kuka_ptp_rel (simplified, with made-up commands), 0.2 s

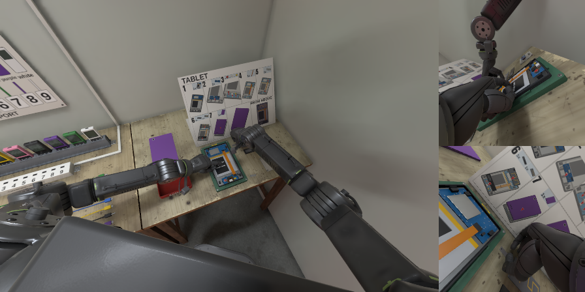R joints 44 4 -59 61 26 -46 9, 596 45 9, 11 -6 -99, 77 64 5, 3, tips 15 29 91, 15 51 92, 6 36 62, -8 34 55, -18 32 49. L joints 17 52 -58 105 24 -14 21, 439 130 3, 26 -25 -93, -68 64 -36, 0, tips 27 -66 79, 24 -92 102, 5 -34 53, -8 -31 49, -19 -31 46. Torso joints 782. Base. Head 13 54. Camera 122 17 642, 57 13 -81, 22 -97 0

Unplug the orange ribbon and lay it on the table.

R: PTP_REL {A1 -0.59, A2 1.42, A3 0.33, A4 4.88, A5 -0.79, A6 -3.29, A7 1.82}
R: GRIP(2.4)
